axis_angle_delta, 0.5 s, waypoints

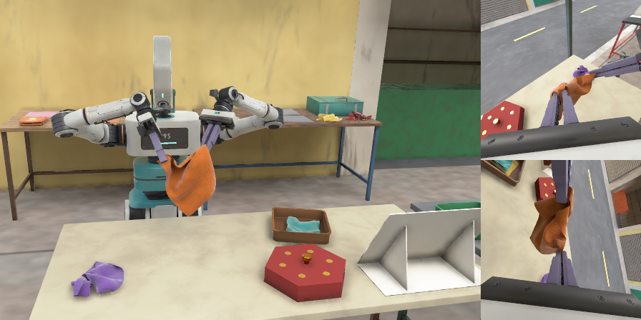R 543 -31 1142, 70 27 -66, 71 -27 64, 2. L 547 112 1173, 61 -45 -65, -59 -81 0, 9. Base. Camera 2008 -117 1606, -93 23 -30, 23 97 4

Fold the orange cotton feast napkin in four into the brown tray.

right position: -0.1 -1.2 4.5; rotation: -1.00 -0.04 0.05 17.0; gripper: 0.0
left position: 0.1 0.2 -1.4; rotation: -0.06 -0.05 -1.00 8.4; gripper: 0.0
base: 0.0 0.0 0.0
